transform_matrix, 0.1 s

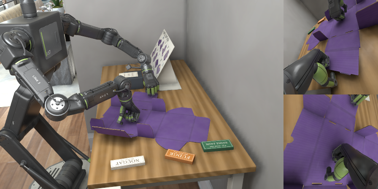R 452 -107 -2, -20 -42 -88, 40 79 -47, 8, tips 16 18 107, 20 42 63, 6 39 68, -10 40 66, -21 39 60. L 520 195 -4, 1 -2 -100, -48 88 -3, 9, tips 16 -18 107, 21 -42 63, 6 -43 74, -10 -40 66, -22 -39 60. Base. Camera 783 -1137 701, -20 87 -45, 98 19 -6
right matrix: -0.894 0.403 -0.197 0.452 0.448 0.787 -0.424 -0.107 -0.016 -0.467 -0.884 -0.002; gripper: 0.008; thumb: 0.016 0.018 0.107; index: 0.020 0.042 0.063; middle: 0.006 0.039 0.068; ring: -0.010 0.040 0.066; little: -0.021 0.039 0.060
left matrix: -0.878 -0.478 0.015 0.520 -0.478 0.878 -0.023 0.195 -0.002 -0.027 -1.000 -0.004; gripper: 0.009; thumb: 0.016 -0.018 0.107; index: 0.021 -0.042 0.063; middle: 0.006 -0.043 0.074; ring: -0.010 -0.040 0.066; little: -0.022 -0.039 0.060
base: 0.000 0.000 0.000

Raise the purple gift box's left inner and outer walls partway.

right matrix: -0.895 0.385 -0.228 0.447 0.447 0.773 -0.450 -0.111 0.003 -0.505 -0.863 -0.015; gripper: 0.009; middle: 0.006 0.044 0.074; ring: -0.010 0.040 0.067; little: -0.021 0.039 0.059
left matrix: -0.878 -0.478 0.014 0.518 -0.478 0.877 -0.044 0.175 0.009 -0.045 -0.999 -0.003; index: 0.021 -0.042 0.064; little: -0.021 -0.039 0.060
base: 0.000 0.000 -0.001
